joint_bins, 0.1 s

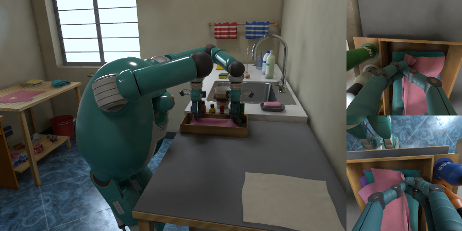R joints 127 -3 -84 85 105 -74 18, 235 230 48, -1 0 -100, -5 100 0, 0, tips 0 -2 143, 12 9 144, -12 6 146. L joints 91 79 -73 120 -86 83 -25, 419 246 51, 1 1 -100, 5 -100 -1, 0, tips 0 5 143, 12 -2 147, -12 -8 143. Torso joints 452. Base. Camera 516 -1000 524, -29 89 -35, 95 30 -4

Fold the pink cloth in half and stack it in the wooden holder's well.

128 128 128 127 128 128 128 1 128 128 128 128 128 128 128 128 128 128 128 128 128 128 128 128 0 128 128 128 128 128 128 128 128 128 128 128 128 128
